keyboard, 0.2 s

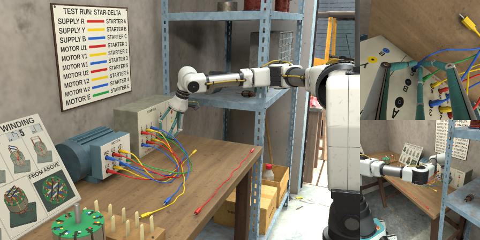R -61 485 1466, -32 93 16, -32 5 -95, 11, tips 0 -16 198, 9 6 197, -8 5 197. Base. Camera 533, 0 27 96, 100 1 0

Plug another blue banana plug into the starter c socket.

> x1 thumb 0 1 2 index 1 2 3 middle 0 0 2
